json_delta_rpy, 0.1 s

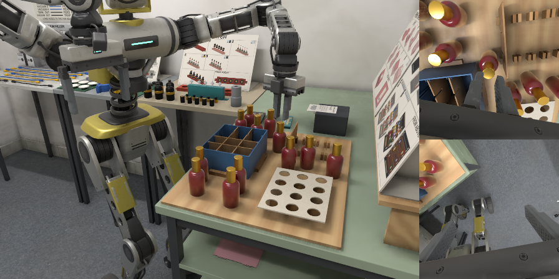R 318 -249 270, 0 0 -100, 0 -100 0, 110. L 447 248 134, -1 0 -100, 100 2 -1, 20. Base. Camera 960 -537 478, -66 62 -42, 69 72 -3

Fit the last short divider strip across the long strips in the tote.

{"left": {"position": {"x": 5.3, "y": 11.1, "z": -7.8}, "rotation": {"roll": 0.2, "pitch": 0.2, "yaw": 5.6}}}
